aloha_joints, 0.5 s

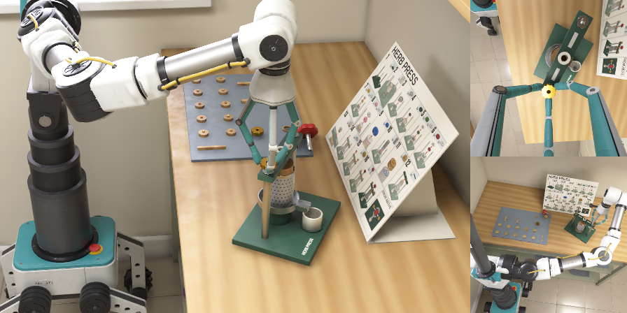R joints 128 76 -100 65 -92 112 -157, 496 -605 203, 0 0 -100, 82 -57 0, 27, tips 0 -20 198, 17 10 199, -17 10 199. Torso joints 268. Base. Camera 272 -1814 1025, 11 83 -55, 99 -12 2
[2.231, 1.318, -1.745, 1.140, -1.606, 1.954, -2.738, 0.15, 0.000, -0.020, 0.198, 0.017, 0.010, 0.199, -0.017, 0.010, 0.199, 0.268, 0.000, 0.000, 0.000]

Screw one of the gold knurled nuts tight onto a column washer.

[2.287, 1.317, -1.818, 1.140, -1.585, 1.942, -2.346, 0.06, 0.000, -0.006, 0.195, -0.004, -0.001, 0.191, 0.002, 0.000, 0.192, 0.267, 0.000, 0.000, 0.000]
